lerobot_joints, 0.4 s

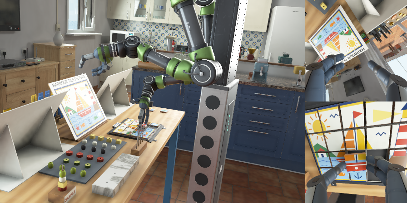R joints -15 -18 91 50 -75 81, 295 -58 43, -2 15 -99, 16 -98 -15, 45, tips 0 -32 146, 12 30 146, -12 30 146. L joints -3 -35 141 -51 -45 -89, 432 264 366, 75 -3 -66, 39 82 42, 53, tips 0 36 145, 12 -35 147, -12 -34 146. Torso joints 813. Base. Camera -377 1320 588, 40 -88 -26, -90 -43 9
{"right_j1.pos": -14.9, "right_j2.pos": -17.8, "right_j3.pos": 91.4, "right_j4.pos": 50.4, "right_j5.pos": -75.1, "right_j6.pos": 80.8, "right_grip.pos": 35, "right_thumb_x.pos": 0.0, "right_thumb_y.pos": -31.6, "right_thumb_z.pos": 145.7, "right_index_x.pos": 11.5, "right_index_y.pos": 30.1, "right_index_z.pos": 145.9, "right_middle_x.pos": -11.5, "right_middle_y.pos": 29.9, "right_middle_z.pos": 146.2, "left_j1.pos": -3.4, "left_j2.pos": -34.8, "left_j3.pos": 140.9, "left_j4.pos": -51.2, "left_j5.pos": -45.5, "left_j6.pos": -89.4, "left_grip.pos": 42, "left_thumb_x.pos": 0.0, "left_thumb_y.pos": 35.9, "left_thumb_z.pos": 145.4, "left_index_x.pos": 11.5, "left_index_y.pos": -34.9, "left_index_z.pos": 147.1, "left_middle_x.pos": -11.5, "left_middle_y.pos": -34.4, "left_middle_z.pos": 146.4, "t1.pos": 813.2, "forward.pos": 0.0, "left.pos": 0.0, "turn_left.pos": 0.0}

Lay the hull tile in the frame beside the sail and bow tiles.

{"right_j1.pos": -13.8, "right_j2.pos": -16.3, "right_j3.pos": 86.7, "right_j4.pos": 52.2, "right_j5.pos": -74.5, "right_j6.pos": 77.5, "right_grip.pos": 24, "right_thumb_x.pos": 0.0, "right_thumb_y.pos": -27.5, "right_thumb_z.pos": 145.1, "right_index_x.pos": 11.5, "right_index_y.pos": 27.5, "right_index_z.pos": 145.4, "right_middle_x.pos": -11.5, "right_middle_y.pos": 26.5, "right_middle_z.pos": 145.5, "left_j1.pos": -3.4, "left_j2.pos": -34.9, "left_j3.pos": 140.9, "left_j4.pos": -51.2, "left_j5.pos": -45.5, "left_j6.pos": -89.3, "left_grip.pos": 43, "left_thumb_x.pos": 0.0, "left_thumb_y.pos": 35.6, "left_thumb_z.pos": 145.4, "left_index_x.pos": 11.5, "left_index_y.pos": -35.5, "left_index_z.pos": 146.3, "left_middle_x.pos": -11.5, "left_middle_y.pos": -34.4, "left_middle_z.pos": 146.5, "t1.pos": 813.3, "forward.pos": 0.1, "left.pos": 0.1, "turn_left.pos": 0.0}
